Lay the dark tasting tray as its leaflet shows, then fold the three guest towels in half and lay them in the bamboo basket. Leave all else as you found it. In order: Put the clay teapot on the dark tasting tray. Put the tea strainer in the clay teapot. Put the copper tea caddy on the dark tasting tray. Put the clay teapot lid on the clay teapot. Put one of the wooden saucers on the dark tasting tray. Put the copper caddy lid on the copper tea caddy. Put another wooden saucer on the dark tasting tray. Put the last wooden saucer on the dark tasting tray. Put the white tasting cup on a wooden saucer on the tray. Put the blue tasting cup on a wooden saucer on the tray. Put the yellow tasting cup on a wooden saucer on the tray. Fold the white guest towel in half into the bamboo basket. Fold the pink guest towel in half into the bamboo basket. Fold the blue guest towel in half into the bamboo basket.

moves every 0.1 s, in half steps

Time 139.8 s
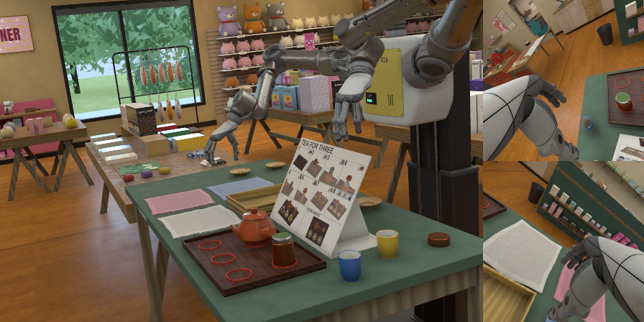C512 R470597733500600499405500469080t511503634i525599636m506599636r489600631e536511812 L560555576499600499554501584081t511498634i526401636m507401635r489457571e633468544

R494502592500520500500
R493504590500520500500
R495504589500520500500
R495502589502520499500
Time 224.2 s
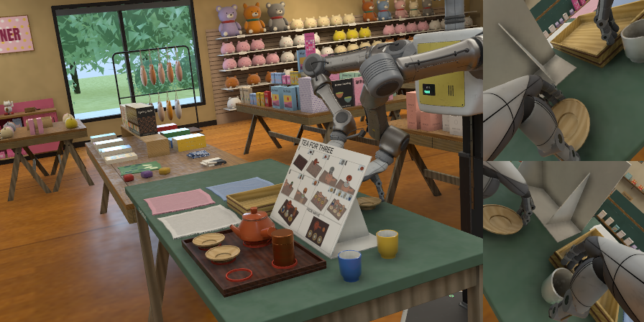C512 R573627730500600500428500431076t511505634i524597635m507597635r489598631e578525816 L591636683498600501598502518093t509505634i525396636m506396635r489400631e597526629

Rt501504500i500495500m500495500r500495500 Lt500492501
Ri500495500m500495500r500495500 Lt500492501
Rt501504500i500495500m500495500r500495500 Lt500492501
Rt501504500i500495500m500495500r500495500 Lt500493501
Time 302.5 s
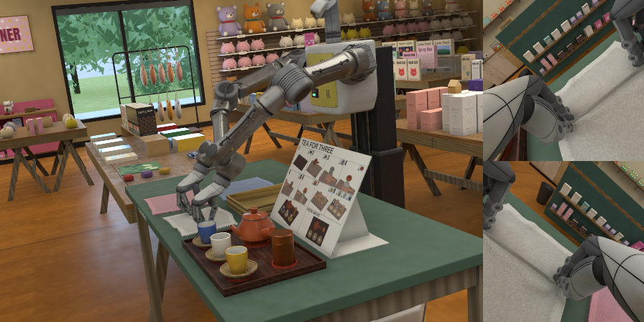C512 R434639712499600500410499457000t519551630i526556636m506555632r489552631e477543799 L451639670498600500595502530000t517461633i526447635m507446635r489449632e536527663

Rt503527486m500494498r500499500 L506506499t505462481
R504504505t503526486 Lt505461481m498512494
Rt503526486 Lt505461481
Rt503527485 L505506502t505461481
Rt503527484m499494497 Lt505461481i492523488
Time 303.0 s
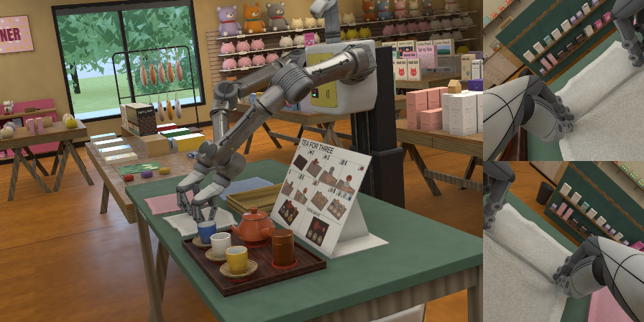C512 R434639713499600500410499457000t519552630i527556636m507555633r489551631e477543799 L451639670498600500595502530000t517461634i526447635m509446635r489449632e536527663

Rt503527484 Lt505461481m497513494
Rt503527484 Lt505461480
R502506504t503527484 Lt505461480
Rt503527484 Lt505461480
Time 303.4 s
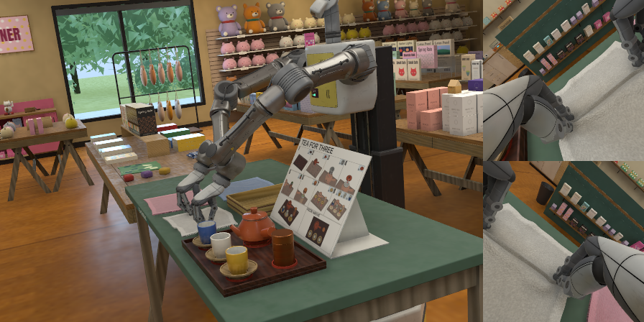C512 R434639713499600500410499457000t519552630i527557636m506554632r489551631e477543799 L451638670498600500595502530000t517461634i526447635m503447635r489449631e536527663

Rt503527484 Lt505461480
Rt503527484 Lt505461480
Rt503527484 L505504502t505461480
Rt503527484 Lt505461480
Rt503527484 L504506500t505461480
Rt503527484 Lt505461480
Rt503527484 Lt505461480
Rt503527484 Lt505461480
Rt503527484 Lt505461480
Rt503527484 Lt505461480
R504504505t503527484 Lt505461480
R505500507t503527484 L506502499t505461480
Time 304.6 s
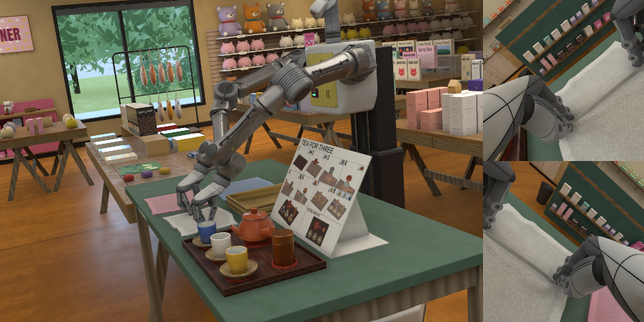C512 R434639713499600500410499457000t519552630i527557636m506554632r489551631e477543799 L451638670498600500595502530000t517461634i526447635m503447635r489449631e536527663

R505492507t503527484 L508494499t505461480
R504484505t503527484 L508486499t505461480
R502478506t503527484 L506478499499500498500t505461480
R501474506t503526485 L504474500t505461480
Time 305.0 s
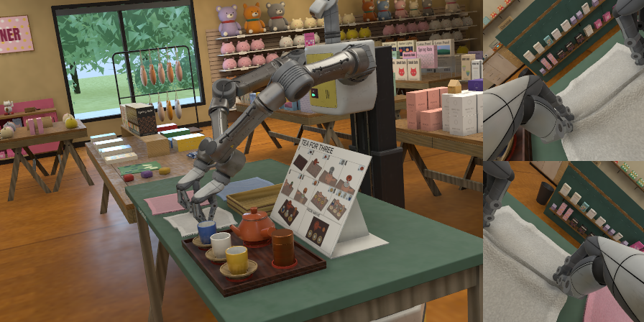C512 R435635713499600500410499457000t519553630i527556636m506551631r489551631e475540801 L452635670499600500595501530000t517461634i526447635m503447635r489449631e536524662

R502474504499500498500t503526485 L504474505t505461480
R503474501t503526485 L504474505t505461480
R501480502t503526485 L502480504t505461480
Rt503526485i492477488r500504500 L503490503t505461480
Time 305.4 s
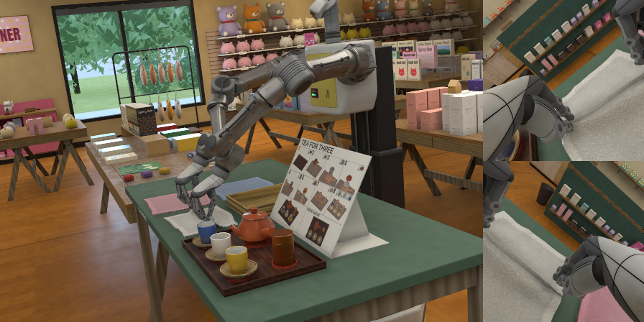C512 R435631713500600500410500457000t519553630i527556636m506551631r489551631e474537802 L452631670499600499595501530000t517461634i526447635m503447635r489449631e537521661

Rt503526485 Lt505461480
Rt503526485 L503498503t505461480
Rt501520489i493478490m500499500 Lt505461480
Rt502510494i494483493m500501501 Lt505461480
Rt501504496i496487495m500503502 Lt505461480
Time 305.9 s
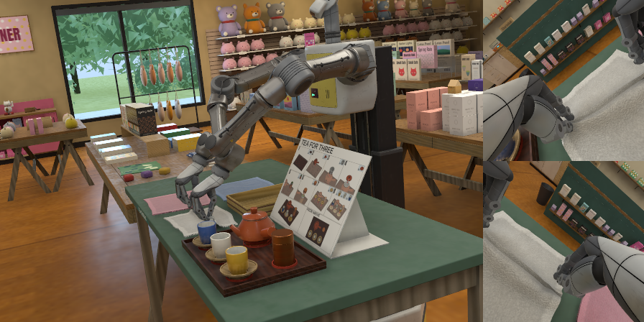C512 R435631713500600500410500457000t520554630i526559637m506552631r489555631e474537802 L452631670499600499595501530000t517461634i526447635m503447635r489449631e537521661

R502500504t500499498i498492497m500506502r500503500 Lt505461480
R503502503t498486501i499504500m500511503r500510500 Lt505461480
R503506503t496475503i500513501m501517503r500511500 Lt505461480
R503508503t496475503i501518501m500512501r500514500 Lt505461480
